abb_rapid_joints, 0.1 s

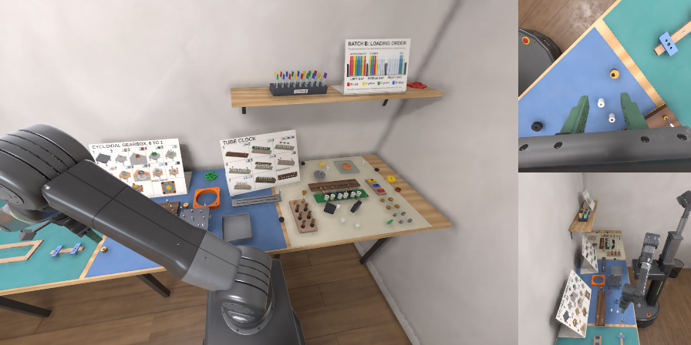R joints -70 52 65 0 62 -74, 325 549 120, 0 0 -100, 58 82 -1, 44. Torso joints 495. Base. Head -9 41. Camera -86 -9 723, 74 -11 -66, -15 -99 0
MoveAbsJ [-70.3,52.3,65.5,0.1,62.4,-74.4], vmax, fine, tool0;
g_MoveTo 43.9;
Set_torso [495.3];
Set_base [0.0,0.0,0.0];
Set_head [-8.5,41.4];

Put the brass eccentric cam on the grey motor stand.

MoveAbsJ [-70.6,54.1,64.2,0.2,61.5,-82.6], vmax, fine, tool0;
Set_base [-0.1,-0.1,0.0];
